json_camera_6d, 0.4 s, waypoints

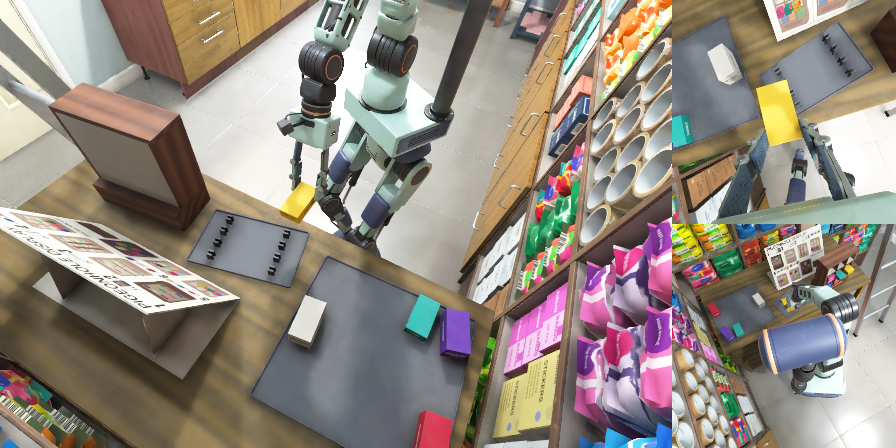R -68 -89 831, -14 79 60, -86 -40 32, 52. Base. Camera 1656, 7 -57 -82
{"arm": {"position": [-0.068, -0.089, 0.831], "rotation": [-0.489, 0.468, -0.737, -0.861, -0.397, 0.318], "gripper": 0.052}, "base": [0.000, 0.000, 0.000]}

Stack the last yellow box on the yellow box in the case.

{"arm": {"position": [-0.182, -0.191, 0.864], "rotation": [-0.439, 0.509, -0.740, -0.891, -0.352, 0.287], "gripper": 0.050}, "base": [0.000, 0.000, 0.000]}
